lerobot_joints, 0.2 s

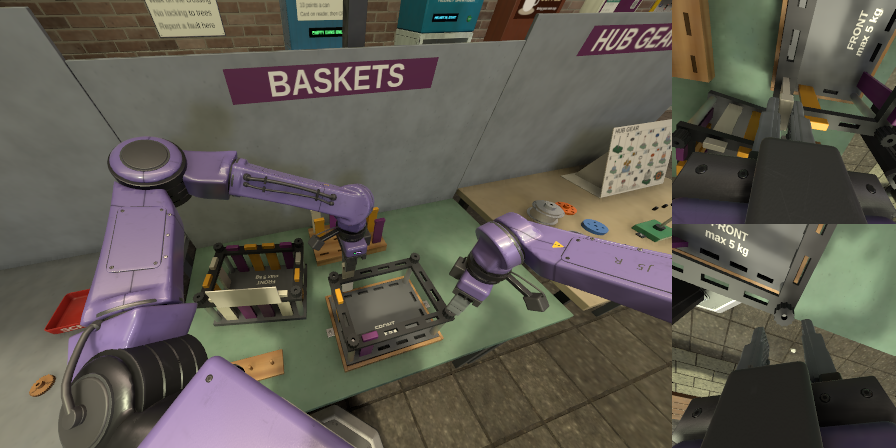R joints 125 31 55 108 92 82 144, 462 -109 1021, -1 -1 -100, 97 -25 0, 38. L joints 122 43 56 114 -48 -85 38, 452 162 1009, 0 0 -100, -74 -67 0, 13. Torso joints 791. Base. Camera 123 36 1510, 63 31 -71, 45 -90 0
{"right_j1.pos": 124.7, "right_j2.pos": 31.3, "right_j3.pos": 55.0, "right_j4.pos": 107.7, "right_j5.pos": 91.8, "right_j6.pos": 81.6, "right_j7.pos": 143.7, "right_grip.pos": 40, "left_j1.pos": 122.2, "left_j2.pos": 43.5, "left_j3.pos": 55.9, "left_j4.pos": 114.1, "left_j5.pos": -48.0, "left_j6.pos": -85.1, "left_j7.pos": 37.5, "left_grip.pos": 14, "t1.pos": 791.3, "forward.pos": 0.0, "left.pos": 0.0, "turn_left.pos": 0.0}

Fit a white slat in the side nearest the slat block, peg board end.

{"right_j1.pos": 124.8, "right_j2.pos": 31.3, "right_j3.pos": 55.0, "right_j4.pos": 107.8, "right_j5.pos": 91.9, "right_j6.pos": 81.7, "right_j7.pos": 143.7, "right_grip.pos": 40, "left_j1.pos": 117.3, "left_j2.pos": 43.2, "left_j3.pos": 55.1, "left_j4.pos": 114.2, "left_j5.pos": -54.5, "left_j6.pos": -80.9, "left_j7.pos": 37.6, "left_grip.pos": 0, "t1.pos": 790.8, "forward.pos": 0.0, "left.pos": 0.0, "turn_left.pos": 0.0}
